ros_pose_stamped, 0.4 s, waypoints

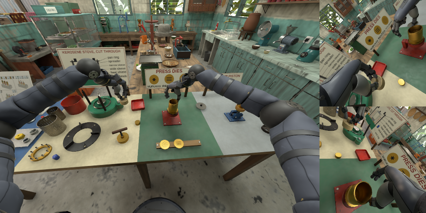R 651 -34 159, 0 0 -100, 63 77 0, 53, tips 3 17 123, 23 84 125, 7 85 126, -10 40 66, -21 39 59. L 582 240 211, 0 0 -100, -96 29 0, 9, tips 16 -35 124, 24 -58 125, 6 -60 125, -10 -43 56, -22 -42 51. Base. Camera 135 6 568, 73 5 -68, 7 -100 0
right_pose: {position: {x: 0.6512, y: -0.0343, z: 0.1588}, orientation: {x: 0.336, y: 0.942, z: -0.002, w: 0.001}}
right_gripper: {position: 0.0526}
right_thumb: {thumb_x: 0.0029, thumb_y: 0.0167, thumb_z: 0.1229}
right_index: {index_x: 0.0234, index_y: 0.0841, index_z: 0.1254}
right_middle: {middle_x: 0.0066, middle_y: 0.0845, middle_z: 0.1256}
right_ring: {ring_x: -0.0101, ring_y: 0.0403, ring_z: 0.0663}
right_little: {little_x: -0.0212, little_y: 0.0390, little_z: 0.0592}
left_pose: {position: {x: 0.5822, y: 0.2404, z: 0.2115}, orientation: {x: -0.594, y: 0.805, z: 0.000, w: 0.001}}
left_gripper: {position: 0.0093}
left_thumb: {thumb_x: 0.0163, thumb_y: -0.0345, thumb_z: 0.1236}
left_index: {index_x: 0.0240, index_y: -0.0580, index_z: 0.1250}
left_middle: {middle_x: 0.0062, middle_y: -0.0595, middle_z: 0.1246}
left_ring: {ring_x: -0.0098, ring_y: -0.0426, ring_z: 0.0557}
left_little: {little_x: -0.0221, little_y: -0.0420, little_z: 0.0509}
base: {forward: 0.0000, left: 0.0000, turn_left: 0.000}

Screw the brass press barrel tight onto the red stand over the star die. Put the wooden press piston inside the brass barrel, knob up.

right_pose: {position: {x: 0.6191, y: -0.0406, z: 0.1480}, orientation: {x: 0.331, y: 0.943, z: 0.000, w: -0.002}}
right_gripper: {position: 0.0646}
right_thumb: {thumb_x: 0.0138, thumb_y: 0.0068, thumb_z: 0.1243}
right_index: {index_x: 0.0234, index_y: 0.0840, index_z: 0.1254}
right_middle: {middle_x: 0.0065, middle_y: 0.0851, middle_z: 0.1256}
right_little: {little_x: -0.0210, little_y: 0.0385, little_z: 0.0587}
left_pose: {position: {x: 0.5803, y: 0.2413, z: 0.2123}, orientation: {x: -0.594, y: 0.805, z: -0.001, w: 0.002}}
left_gripper: {position: 0.0000}
left_thumb: {thumb_x: 0.0172, thumb_y: -0.0491, thumb_z: 0.1186}
left_index: {index_x: 0.0228, index_y: -0.0533, index_z: 0.1232}
left_middle: {middle_x: 0.0057, middle_y: -0.0501, middle_z: 0.1204}
left_ring: {ring_x: -0.0107, ring_y: -0.0423, ring_z: 0.0559}
left_little: {little_x: -0.0216, little_y: -0.0413, little_z: 0.0515}
base: {forward: -0.0001, left: 0.0000, turn_left: -0.001}
